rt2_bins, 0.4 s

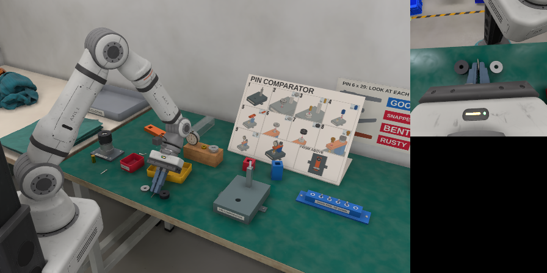R 233 -277 16, -67 21 -72, 30 95 0, 5. Camera -673 -610 746, 86 16 -49, 18 -98 0

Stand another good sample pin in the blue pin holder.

0 126 124 152 126 125 128 255
